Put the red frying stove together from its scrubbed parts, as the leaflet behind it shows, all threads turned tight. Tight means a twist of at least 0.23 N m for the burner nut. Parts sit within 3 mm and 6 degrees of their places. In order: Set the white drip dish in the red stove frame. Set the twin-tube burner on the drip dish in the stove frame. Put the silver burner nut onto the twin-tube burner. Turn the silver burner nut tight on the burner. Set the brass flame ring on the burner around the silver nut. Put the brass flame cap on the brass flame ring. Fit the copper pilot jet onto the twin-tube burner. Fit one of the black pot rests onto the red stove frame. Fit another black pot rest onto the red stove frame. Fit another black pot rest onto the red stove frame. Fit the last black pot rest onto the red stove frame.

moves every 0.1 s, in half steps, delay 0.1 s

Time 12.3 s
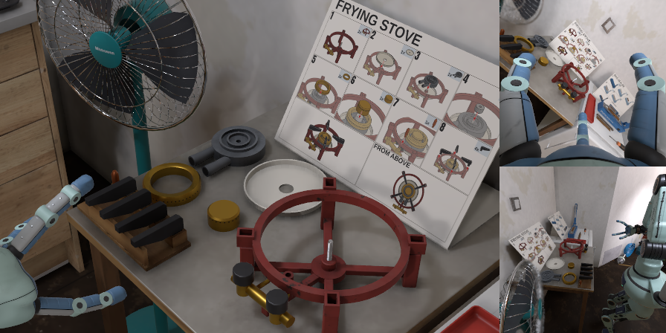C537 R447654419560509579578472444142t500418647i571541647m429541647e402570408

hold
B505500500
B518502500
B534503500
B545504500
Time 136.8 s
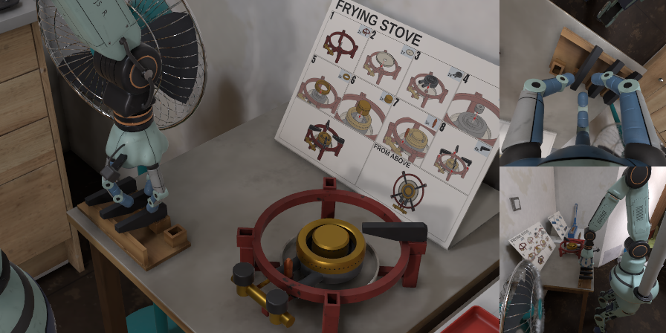C537 R455705499500600500434500575031t500477647i520512646m480512647e423567469

R502534502
R502540502
R500534500
R500520500
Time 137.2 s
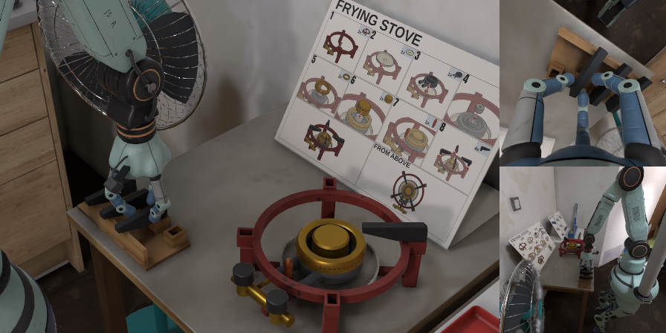C537 R456711500500600500434500575031t500477647i520512646m480512647e428569473

hold
hold
Rt500505500i497498500m504497500
hold
Rt500505500i497498500m504497500
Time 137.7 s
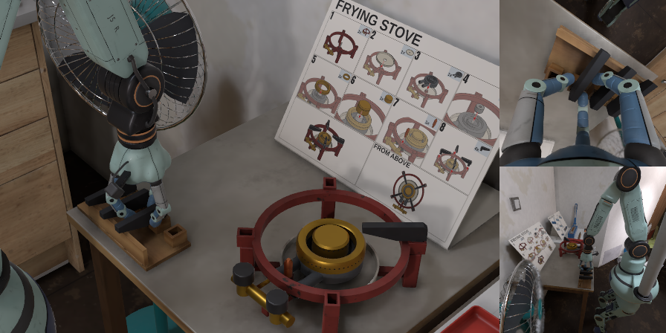C537 R456713500500600500434500575031t500477647i520512646m480512647e430571475

Rt500505500i496498500m505497500
Rt500505500i497498500m505497500
Rt500503500i496498500m501500500
Rt500499499i496497500
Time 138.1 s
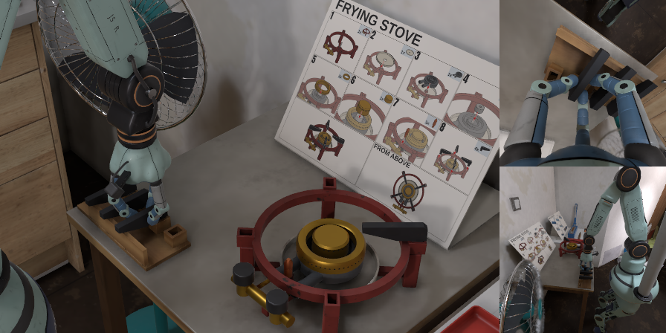C537 R456713500500600500434500575019t500484647i516510646m485509647e430571475

Rt500499499i496497500
Ri495496499m500499499
Rt500505498i495496497m506496497
Rt500514494i486491491m516490491
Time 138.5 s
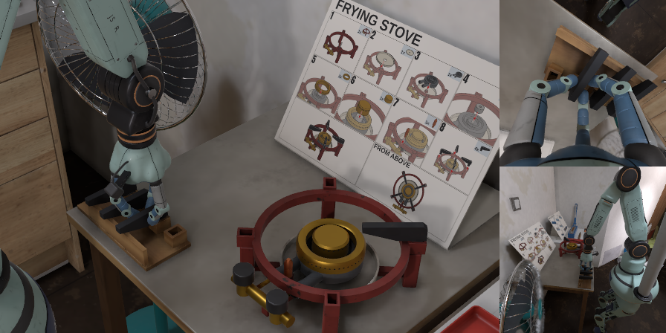C537 R456713500500600500434500575018t500482647i513508647m485510647e430571475

Rt500521489i478486484m524485484
Rt500523487i478485483m522485484
Ri480485484m519486485
hold
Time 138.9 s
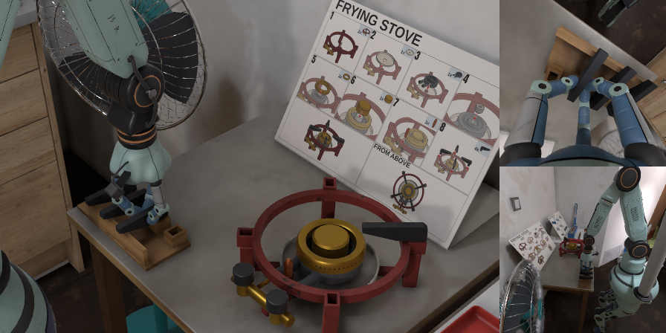C537 R456714500500600500434500575006t500484646i506507644m494507643e430571475

Rt500522488
hold
R498496500
R498480500
R500460498
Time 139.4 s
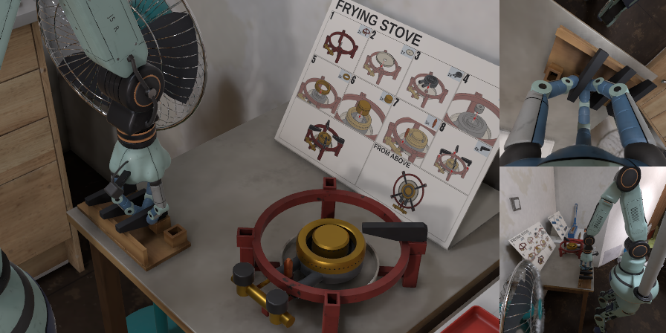C537 R455713500500600500434500575006t500485646i505507644m494507643e430571475

R503444497500504500500
R508434492500510500500
R530430479500528502500
R552434464500546502500
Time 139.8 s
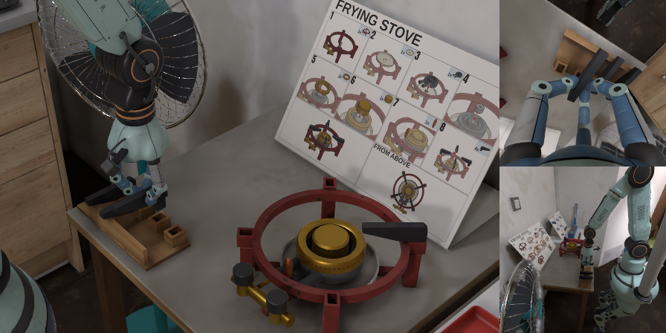C537 R457700498500600500439500579006t500485646i505507644m494507643e421566466

R565448453498558502500
R570462448498564502500
R572474447498568502500
R574480447498568500500
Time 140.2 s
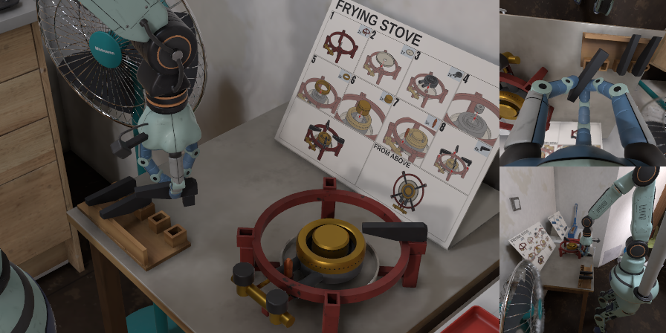C537 R469691489499600501473499596006t500485646i505507644m494507643e417564460

R572486447496566501500
R572488447496566501500
R572492447498566500500
R572494447498566500500
